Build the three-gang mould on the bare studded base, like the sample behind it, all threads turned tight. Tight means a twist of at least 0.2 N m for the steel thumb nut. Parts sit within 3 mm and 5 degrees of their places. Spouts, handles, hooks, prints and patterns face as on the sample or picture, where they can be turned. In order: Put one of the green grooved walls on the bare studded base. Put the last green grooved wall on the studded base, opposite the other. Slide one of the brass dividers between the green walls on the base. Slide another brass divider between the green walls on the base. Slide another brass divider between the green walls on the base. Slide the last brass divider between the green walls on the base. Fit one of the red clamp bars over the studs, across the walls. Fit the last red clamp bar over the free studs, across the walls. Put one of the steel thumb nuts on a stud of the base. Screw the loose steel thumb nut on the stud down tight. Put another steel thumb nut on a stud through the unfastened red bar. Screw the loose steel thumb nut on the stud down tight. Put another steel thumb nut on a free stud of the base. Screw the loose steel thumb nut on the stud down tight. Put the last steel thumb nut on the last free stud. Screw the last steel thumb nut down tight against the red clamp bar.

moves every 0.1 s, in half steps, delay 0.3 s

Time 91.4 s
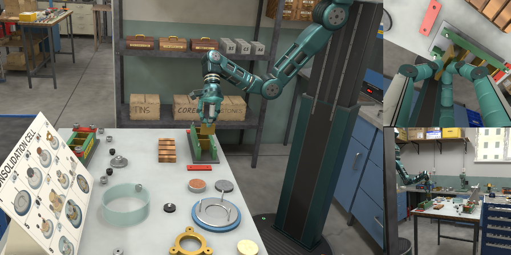C525 R524638547499600498489502599002t500485653i506503650m495503651e585604570

hold
hold
R497512500502500499500
R498524501502500496500
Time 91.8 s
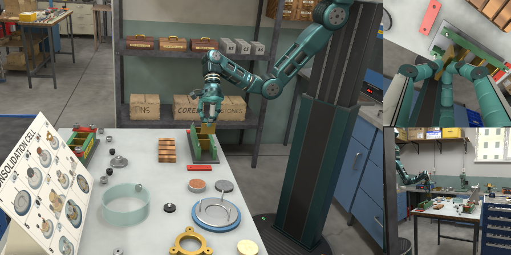C525 R525638548499600497489502599002t500485653i506503650m495503651e585604570

R500536500
R500542500
R500542500
R500532500
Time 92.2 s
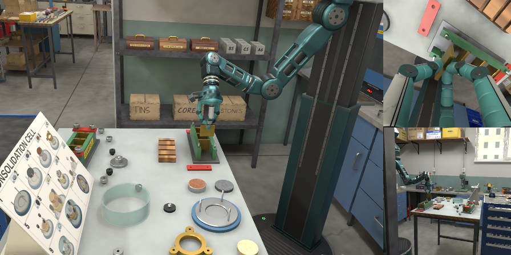C525 R524641547500600498489502599002t500485653i506503650m495503651e585604569

R502516499
hold
R501498502
hold
